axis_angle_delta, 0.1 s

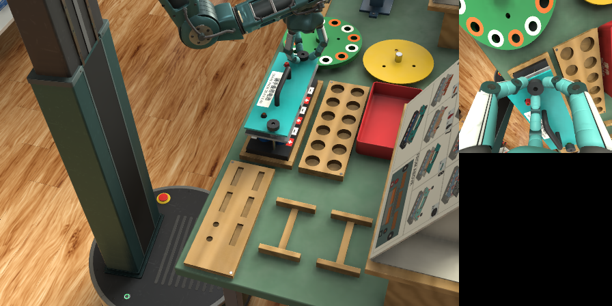R 395 212 120, 0 0 -100, 46 -89 0, 30, tips 0 -23 151, 19 11 152, -20 12 152. Base. Camera 563 -1014 1114, -21 64 -74, 97 22 -8

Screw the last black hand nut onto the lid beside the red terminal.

position: 0.1 0.0 0.0; rotation: -0.04 0.07 1.00 6.0; gripper: 2.8; thumb: 0.0 0.1 0.1; index: 0.1 0.0 0.0; middle: 0.2 -0.1 0.1
base: 0.0 0.0 0.0
